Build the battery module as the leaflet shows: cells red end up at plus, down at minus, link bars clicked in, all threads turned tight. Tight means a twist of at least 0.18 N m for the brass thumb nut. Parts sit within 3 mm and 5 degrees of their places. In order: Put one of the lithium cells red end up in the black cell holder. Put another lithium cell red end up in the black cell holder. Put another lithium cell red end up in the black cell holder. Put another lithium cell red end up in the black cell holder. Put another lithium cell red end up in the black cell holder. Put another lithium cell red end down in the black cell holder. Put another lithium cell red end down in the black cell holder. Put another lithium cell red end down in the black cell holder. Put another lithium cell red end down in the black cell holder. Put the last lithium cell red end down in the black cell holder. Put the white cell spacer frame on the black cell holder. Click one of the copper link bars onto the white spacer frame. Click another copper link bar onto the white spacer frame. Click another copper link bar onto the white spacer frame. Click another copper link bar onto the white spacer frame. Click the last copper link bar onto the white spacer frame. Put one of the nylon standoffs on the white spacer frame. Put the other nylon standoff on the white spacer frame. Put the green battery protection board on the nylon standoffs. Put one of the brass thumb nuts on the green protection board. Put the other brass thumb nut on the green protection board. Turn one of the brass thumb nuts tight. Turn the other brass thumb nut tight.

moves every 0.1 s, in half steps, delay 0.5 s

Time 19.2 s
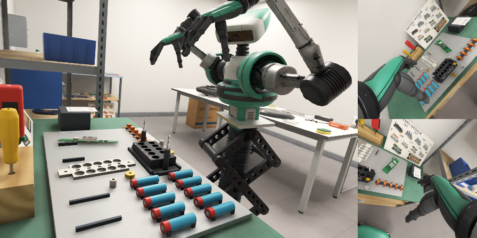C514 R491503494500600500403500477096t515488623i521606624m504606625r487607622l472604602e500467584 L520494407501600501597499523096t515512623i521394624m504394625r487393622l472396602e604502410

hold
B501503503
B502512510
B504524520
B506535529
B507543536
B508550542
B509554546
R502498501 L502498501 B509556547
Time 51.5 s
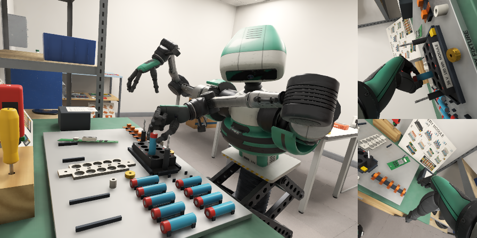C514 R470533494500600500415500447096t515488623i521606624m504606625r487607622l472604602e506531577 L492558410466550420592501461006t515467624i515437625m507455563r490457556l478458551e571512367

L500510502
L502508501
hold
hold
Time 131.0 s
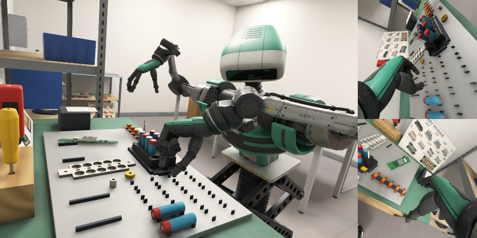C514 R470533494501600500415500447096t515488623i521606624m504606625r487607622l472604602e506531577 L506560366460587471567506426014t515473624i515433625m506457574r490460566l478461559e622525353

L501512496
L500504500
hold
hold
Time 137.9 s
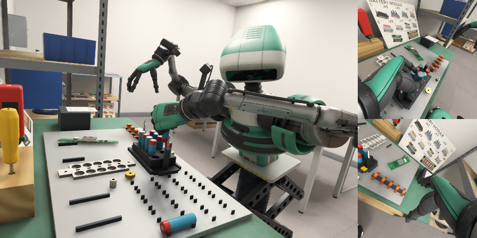C514 R470533494500600500415500447096t515488623i521606624m504606625r487607622l472604602e506531577 L499548413505568573600499494007t515468624i516437625m507455563r490457556l478458551e603519353

L500510502
L500510500
L500510500
L502512500
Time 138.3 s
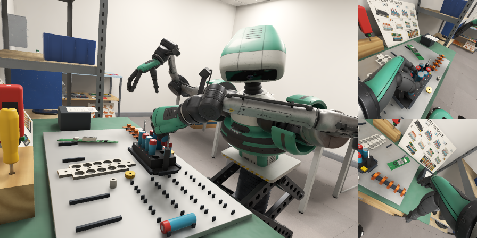C514 R470533494500600500415500447096t515488623i521606624m504606625r487607622l472604602e506531577 L499551413505568574600499495007t516468624i515437625m507455563r490457556l478458551e603519353

L502498500
hold
hold
hold
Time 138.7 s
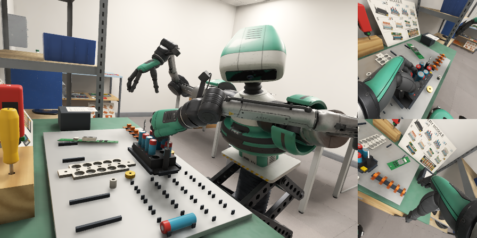C514 R470533494500600500415500447096t515488623i521606624m504606625r487607622l472604602e506531577 L499552413505568573600499494007t516468625i515437625m507455563r490457555l478458551e603520353

hold
hold
L502500500
L502504500502500501500t500492498
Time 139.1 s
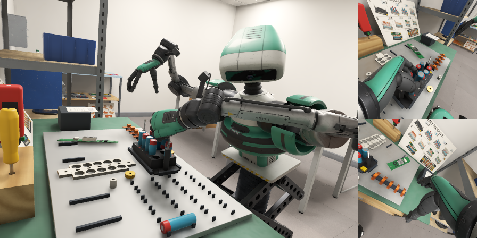C514 R470533494500600500415500447096t515488623i521606624m504606625r487607622l472604602e506531576 L499552413505568573600499494007t516468625i515437625m507455563r490457556l478458551e603520353

L502510500
L502514500502498501500
L502496500500500500500
hold
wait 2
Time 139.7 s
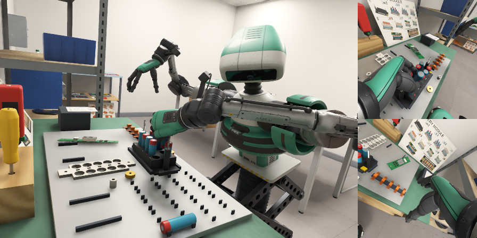C514 R470533494500600500415500447096t515488623i521606624m504606625r487607622l472604602e506531577 L499552413505567574600499494007t515468625i515437625m507455563r490456556l478458551e603521353

hold
hold
L502496501500498500500t501490497i501511497
L502490501t502485495i503516495
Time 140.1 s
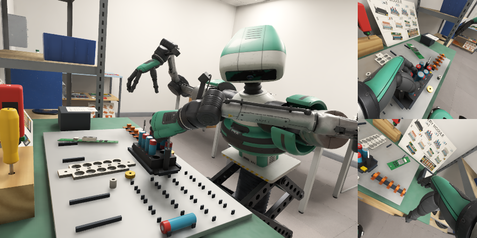C514 R470533494501600500415500447096t515488623i521606624m504606625r487607622l472604602e506531576 L499552413505567574600499494007t515468625i515437625m507455563r489457556l478458551e603521353

L502474500t502484494i503517494
L500456498500500500500t502483494i503518494
L493440489500508500500
L488438478500520500500
Re500500500 L481466464502534500500e437516505
L474498453501544498500e413540507
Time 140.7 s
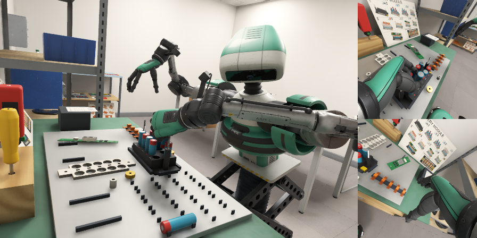C514 R470533494500600500415500447096t515488623i521606624m504606625r487607622l472604602e506531576 L499551413505567574600499494007t515467624i515437625m507455563r489457556l478458551e603520353

L478522460502538500500e426546508
L488528476502524500500e454536507
L498520490502512500500e478526503
L501512498e490518500
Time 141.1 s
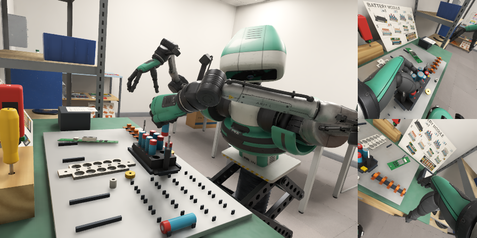C514 R470533494500600500415500447096t515488623i521606624m504606625r487607622l472604602e506531576 L498539410512568573599499484006t515467624i515437625m507455563r489457556l478458551e596520354

Le496516499
L500502500
hold
L500500500
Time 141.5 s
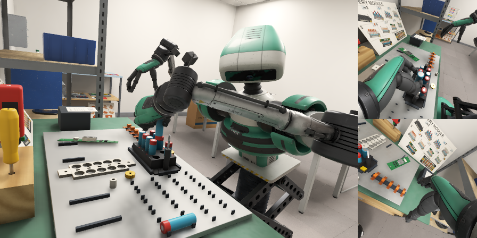C514 R469533493500600500415500447096t515488623i521606624m504606625r487607622l472604602e506531576 L494543402530566569592499461006t515467624i515437625m507455563r489457556l478458551e584528356

hold
hold
L500498500498500500500
L500500500497500503500
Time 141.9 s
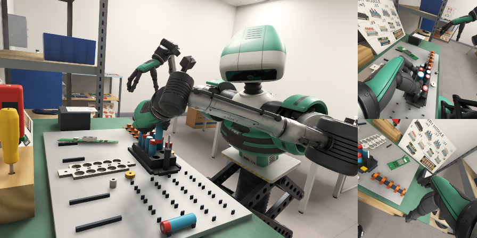C514 R470533494500600500415500447096t515488623i521606624m504606625r487607622l472604602e506531576 L494545402531566569592499460006t515467624i515437625m507455563r489457556l478458551e584530356

L500502502495500503500
L500506502
L500508500
L500510500
L500510500
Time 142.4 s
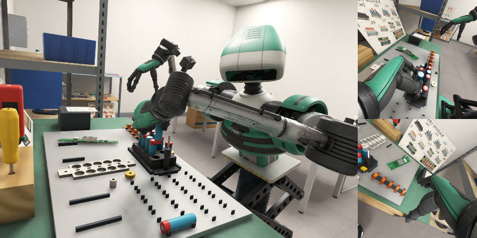C514 R470533494500600500415500447096t515488623i521606624m504606625r487607622l472604602e506531576 L494545402530567568592499460006t515467624i515437625m507455563r489457556l478458551e584530356

L500510500
L500510500
L500510500
L500510500
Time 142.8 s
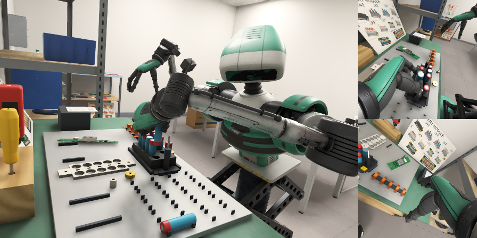C514 R470533494500600500415500447096t515488623i521606624m504606625r487607622l472604602e506531576 L494547402529568567592499460006t515467624i515437625m507455563r489457556l478458551e584530355

L502510500
L502510500
L500510502
L500510502
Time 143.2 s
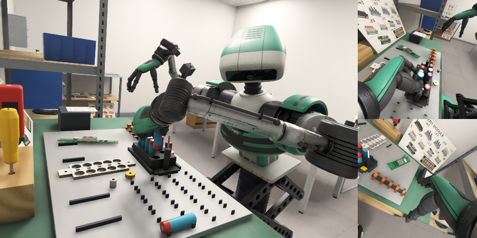C514 R470533494500600500415500447096t515488623i521606624m504606625r487607622l472604602e506531576 L494549402529568567592499460006t515467624i515437625m507455563r489457556l478458551e584531355

L500510500
L500510500
L500510500
L500510500
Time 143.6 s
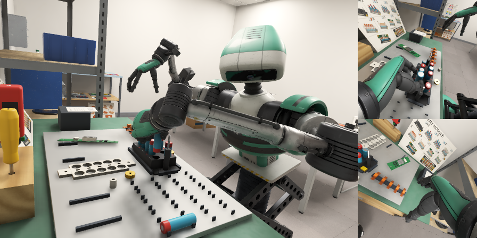C514 R470533494500600500415500447096t515488623i521606624m504606625r487607622l472604602e506531576 L494552402529568567592499460006t515467624i515437625m507455563r489457556l478458551e585532355

L500508500
L500506500
L502508500
L502508500
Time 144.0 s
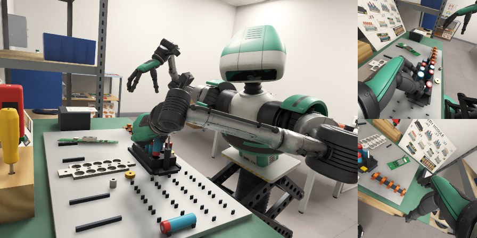C514 R470533494500600500415500447096t515488623i521606624m504606625r487607622l472604602e506531576 L494554402529568567592499460006t515467624i515437625m507455563r489457556l478458551e585533355

L500498500
L500498500
hold
hold
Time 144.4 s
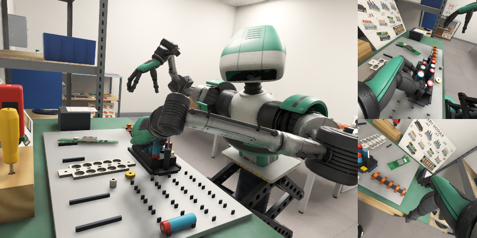C514 R470533494500600500415500447096t515488623i521606624m504606625r487607622l472604602e506531576 L494556402529568567592499460006t515467624i515437625m507455563r489457556l478458551e585534355

hold
hold
hold
L500496500500500502500
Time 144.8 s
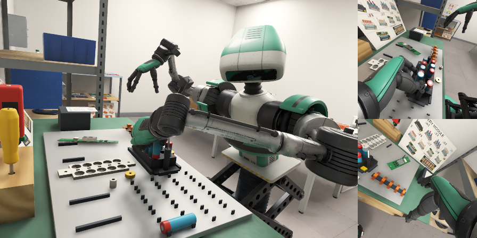C514 R470533494501600500415500447096t515488623i521606624m504606625r487607622l472604602e506531576 L494556402529568567592499460006t515467624i515437625m507455563r489457556l478458551e585534355

L502492500503500503500
L502492501
L502494501
L502498500
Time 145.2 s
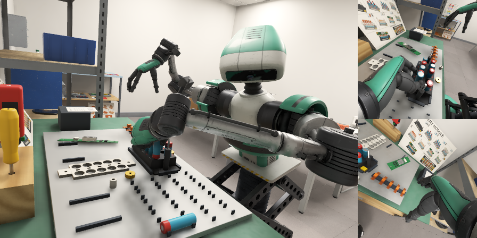C514 R470533494500600500415500447096t515488623i521606624m504606625r487607622l472604602e506531576 L494556402529568567592499460006t515467624i515437625m507455563r489457556l478458551e585534355

L500502500
L500506500
L500510500
L502508500
